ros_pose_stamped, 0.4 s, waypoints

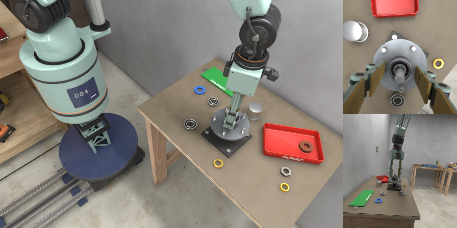R 674 313 132, -1 0 -100, 44 -90 0, 69. Base. Camera 947 -195 805, -48 40 -78, 65 76 0
pose: {position: {x: 0.6743, y: 0.3130, z: 0.1321}, orientation: {x: 0.974, y: 0.225, z: -0.004, w: 0.001}}
gripper: {position: 0.0687}
base: {forward: 0.0000, left: 0.0000, turn_left: 0.000}

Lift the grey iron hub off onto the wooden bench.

pose: {position: {x: 0.6743, y: 0.3130, z: 0.1241}, orientation: {x: 0.974, y: 0.225, z: -0.002, w: 0.001}}
gripper: {position: 0.0686}
base: {forward: 0.0001, left: -0.0002, turn_left: 0.000}
